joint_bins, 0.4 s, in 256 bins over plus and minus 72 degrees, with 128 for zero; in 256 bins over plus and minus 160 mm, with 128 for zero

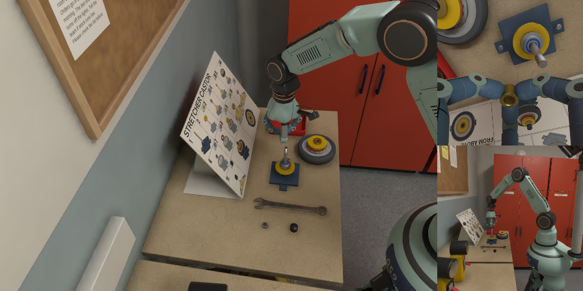R joints 55 26 102 5 48 -79, 281 -412 135, 0 -2 -100, 94 34 0, 12, tips 0 -15 131, 12 7 131, -11 6 131. Torso joints 308. Base. Camera 499 322 886, -2 -70 -71, -98 14 -11

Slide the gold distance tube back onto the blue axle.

123 121 139 128 123 132 0 128 128 128 128 128 128 128 128 128 128 128 128 128
